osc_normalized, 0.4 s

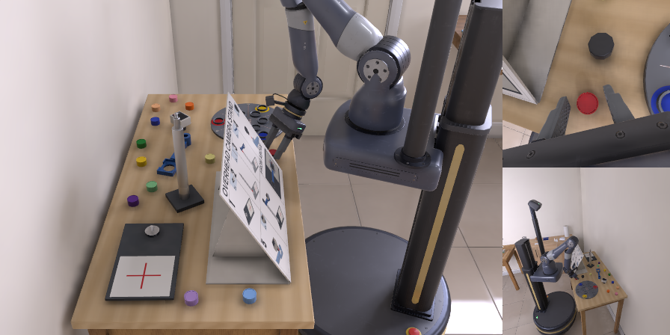R 338 54 25, 33 40 -85, 77 -63 0, 51. Base. Camera -48 1255 898, 28 -75 -60, -94 -35 0

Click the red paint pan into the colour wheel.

[-0.002, -0.001, 0.002, 0.000, 0.002, 0.013, 1.00, 0.000, 0.000, 0.000]
